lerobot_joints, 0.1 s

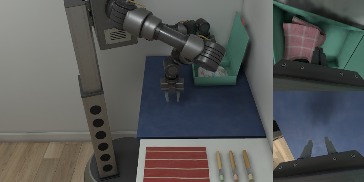R joints 68 39 -122 131 -56 -44 99, 271 -233 83, 3 10 -99, 95 -31 0, 41. L joints 30 -6 -7 62 10 -79 72, 639 168 46, 23 -4 -97, 93 -29 23, 3. Torso joints 870. Base. Camera -119 -1522 1093, 13 81 -57, 97 -22 -9
{"right_j1.pos": 67.7, "right_j2.pos": 39.1, "right_j3.pos": -121.7, "right_j4.pos": 131.2, "right_j5.pos": -55.7, "right_j6.pos": -43.6, "right_j7.pos": 99.3, "right_grip.pos": 37, "left_j1.pos": 29.8, "left_j2.pos": -6.4, "left_j3.pos": -7.1, "left_j4.pos": 62.5, "left_j5.pos": 10.0, "left_j6.pos": -79.2, "left_j7.pos": 71.8, "left_grip.pos": 3, "t1.pos": 870.3, "forward.pos": 0.0, "left.pos": 0.0, "turn_left.pos": 0.0}

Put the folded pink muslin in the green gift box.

{"right_j1.pos": 67.7, "right_j2.pos": 39.1, "right_j3.pos": -121.7, "right_j4.pos": 131.2, "right_j5.pos": -55.7, "right_j6.pos": -43.5, "right_j7.pos": 99.2, "right_grip.pos": 37, "left_j1.pos": 32.7, "left_j2.pos": -6.9, "left_j3.pos": -6.7, "left_j4.pos": 56.5, "left_j5.pos": 9.8, "left_j6.pos": -76.9, "left_j7.pos": 72.1, "left_grip.pos": 5, "t1.pos": 870.4, "forward.pos": 0.0, "left.pos": 0.0, "turn_left.pos": 0.0}
